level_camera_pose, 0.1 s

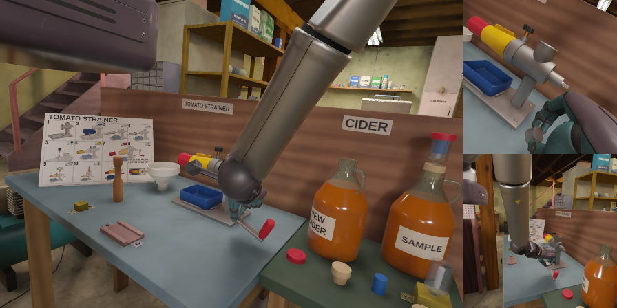R 41 275 584, -5 92 38, 33 -34 88, 16, tips 15 30 124, 23 62 125, 5 61 125, -10 43 56, -22 41 51. Camera 1110, 2 21 98, 100 -9 0
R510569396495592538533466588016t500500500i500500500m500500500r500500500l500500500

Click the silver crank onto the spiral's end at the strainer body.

R514566398478586547541465584001t503529488i498486495m501487494r500499500
